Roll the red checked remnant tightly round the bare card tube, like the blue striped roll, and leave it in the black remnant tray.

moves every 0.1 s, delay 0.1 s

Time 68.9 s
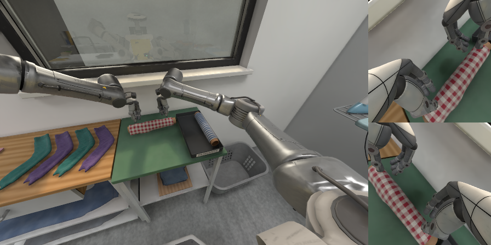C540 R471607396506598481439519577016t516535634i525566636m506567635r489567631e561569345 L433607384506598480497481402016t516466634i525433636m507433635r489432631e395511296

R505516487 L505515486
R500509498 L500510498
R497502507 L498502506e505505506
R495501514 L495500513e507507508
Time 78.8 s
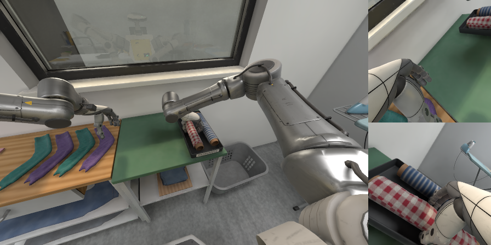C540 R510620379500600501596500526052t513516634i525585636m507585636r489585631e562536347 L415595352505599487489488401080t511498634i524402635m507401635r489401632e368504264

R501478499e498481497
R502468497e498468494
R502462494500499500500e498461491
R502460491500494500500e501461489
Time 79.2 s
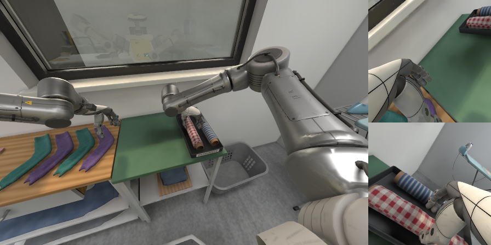C540 R510610379500600501596500527051t513517634i525585636m507585636r489585631e563528345 L415595352505599487489488401080t511498634i524402635m507401635r489401632e368503264

R504461488500489500500t500498500i500501500m500501500r500501500e509468489
R505464483499487500500t499495500i500504500m500504500r500505500e515475489
R506468480499487500500t499492500i500508500m500508500r500508500
R506477481500487500500t498490500i500510500m500510500r500510500
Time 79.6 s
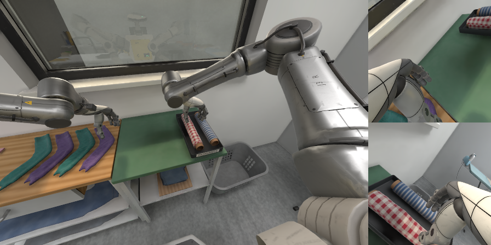C540 R512594373500600501591500542057t513514634i525588636m507587636r489588631e567513340 L415595352505599487489488401080t511498634i524402635m507401635r489401632e368503264

R505486484500488500500t498490500i500510500m500510500r500510500
R503493490499493499500
hold
R500500499500500500500
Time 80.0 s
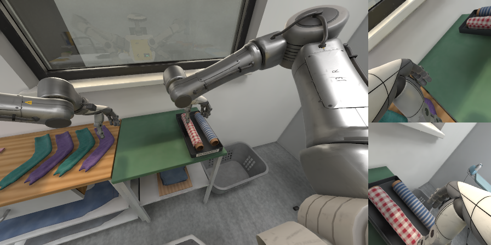C540 R513588368500600501584500554079t511503634i525599636m507598636r489599632e573508337 L415595352505599487489488401080t511498634i524402635m507401635r489401632e368503264

R501500499
hold
hold
hold
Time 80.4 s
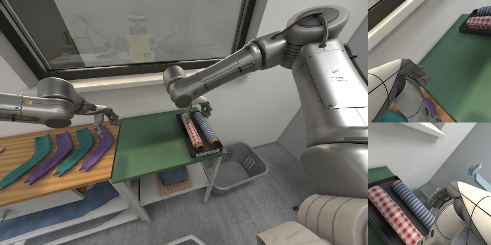C540 R513589367500600501584500554080t511503634i525599636m507599636r489600631e573508337 L415595352505599487489488401080t511498634i524402635m507401635r489401632e368503264

hold
hold
hold
hold
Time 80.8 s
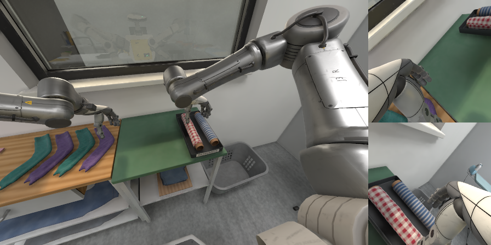C540 R513589367500600501584500554080t511503634i525599636m507599636r489600631e573508337 L415595352505599487489488401080t511498634i524402635m507401635r489401632e368503264

hold
hold
hold
hold
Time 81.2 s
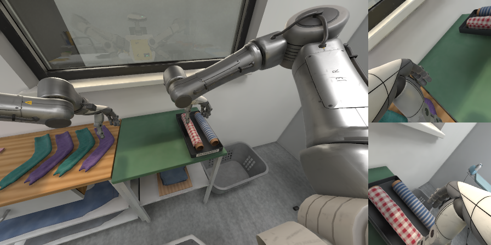C540 R513589367500600501584500554080t511503634i525599636m507599636r489600631e573508337 L415595352505599487489488401080t511498634i524402635m507401635r489401632e368503264

done
